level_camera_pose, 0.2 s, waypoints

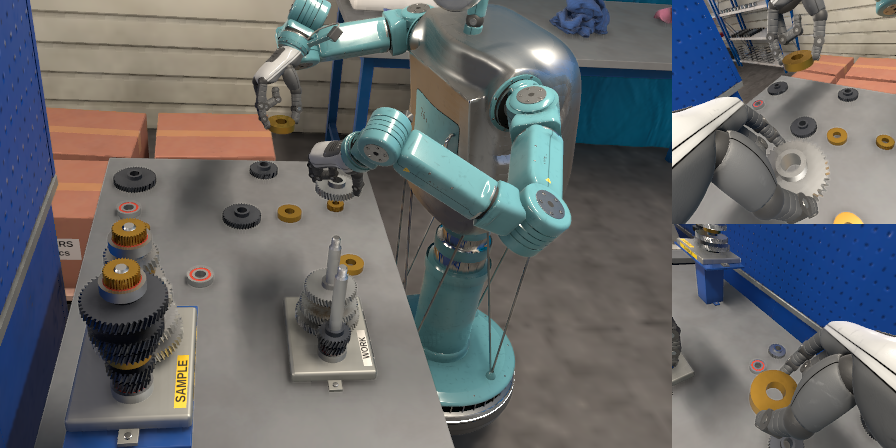R -48 618 1239, 22 91 -36, -85 0 -53, 29, tips 15 17 124, 15 76 125, 6 45 63. L 63 663 1094, 16 90 40, 92 1 -40, 44, tips 15 -7 125, 14 -86 125, 6 -45 62. Base. Camera 879, 5 57 82, 100 -10 0
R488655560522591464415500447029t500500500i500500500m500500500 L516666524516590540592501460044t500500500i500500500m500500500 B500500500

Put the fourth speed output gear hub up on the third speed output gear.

R488654560522591465415500447014t502525495i503475493m500499501 L516659500520591537588500453028t504461492i505538492m500501501
